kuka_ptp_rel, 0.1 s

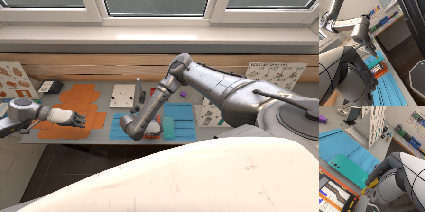R joints 67 14 -110 110 80 -97 -138, 346 -68 116, -1 -6 -100, -23 -97 6, 4, tips 17 42 133, 26 62 135, 7 63 135, -11 36 73. L joints 42 73 -79 87 -35 63 60, 452 302 240, -9 -29 -95, 30 91 -30, 0, tips 23 -48 87, 19 -50 134, 6 -47 80, -11 -44 71. Torso joints 917. Base. Head -18 60. Camera 119 -18 836, 47 -16 -87, -31 -95 0

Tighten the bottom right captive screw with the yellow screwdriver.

R: PTP_REL {A1 -0.04, A2 0.01, A3 -0.04, A4 -0.16, A5 -0.07, A6 0.06, A7 -0.16}
R: GRIP(0.0)
